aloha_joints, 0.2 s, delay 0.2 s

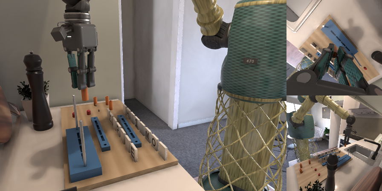R joints 131 1 -5 70 3 -61 -7, 922 -273 257, 0 0 -100, 3 -100 0, 13. Torso joints 729. Base. Camera 1230 186 381, -74 -60 -30, -63 78 0
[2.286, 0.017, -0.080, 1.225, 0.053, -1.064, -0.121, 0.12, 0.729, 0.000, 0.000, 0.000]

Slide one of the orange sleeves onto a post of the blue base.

[2.176, -0.038, -0.054, 1.019, 0.072, -1.154, -0.059, 0.00, 0.729, 0.000, 0.000, 0.000]
